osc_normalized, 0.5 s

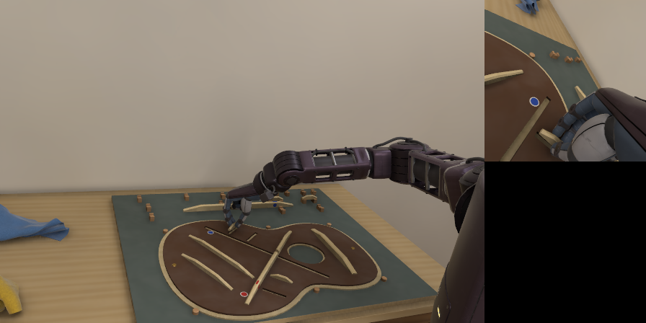R 550 -325 39, 6 -1 -100, 99 -8 6, 3, tips 12 32 104, 20 48 105, 5 47 105, -8 34 53, -17 33 47. Base. Camera 206 566 558, 34 -87 -35, -91 -40 13

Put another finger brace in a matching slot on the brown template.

[-0.011, 0.005, -0.037, -0.029, -0.001, 0.014, 1.00, 0.000, 0.000, 0.000, 0.000, 0.000, 0.000, 0.000, 0.000, 0.000, 0.000, 0.000, 0.000, 0.000, 0.000, 0.000, 0.000, 0.000, 0.000]
